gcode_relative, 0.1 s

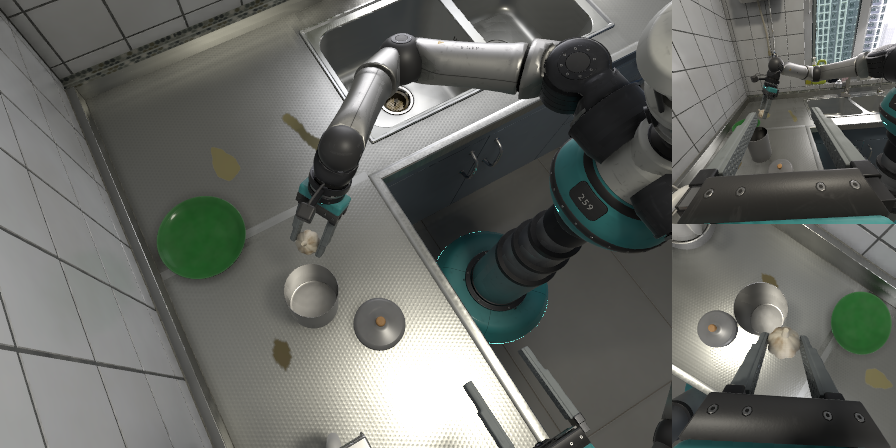R 520 -195 997, 39 18 -90, 46 -89 2, 45. L 399 149 1169, 1 -100 -7, -100 -1 -1, 80. Camera 612 78 1831, -17 -31 -93, -88 48 0

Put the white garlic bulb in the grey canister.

T1 G91 G1 X5.5 Y11.0 Z-0.3 A-1.8 B3.4 C0.9 S35.3
